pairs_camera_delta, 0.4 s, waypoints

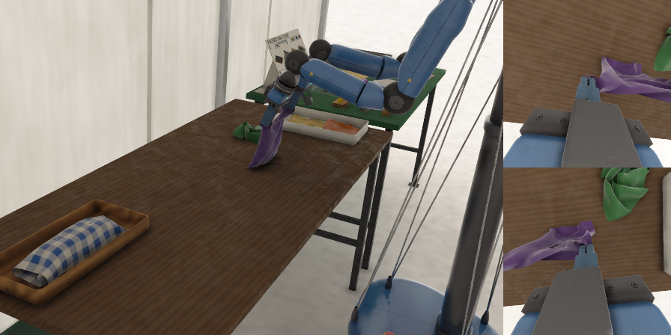R 139 -220 2115, -40 77 50, 42 -33 84, 2. L 48 -149 1932, -40 76 51, 43 -33 84, 2. Base. Camera 1632, 7 -92 -40

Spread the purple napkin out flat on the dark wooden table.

R: position x=+53 y=+61 z=+1 rotation rx=-2.3 ry=+2.1 rz=-4.9 grip=-2 | L: position x=+53 y=+61 z=+1 rotation rx=-2.5 ry=+1.9 rz=-4.9 grip=+3 | base forward=+0 left=+0 turn_left=+0.0
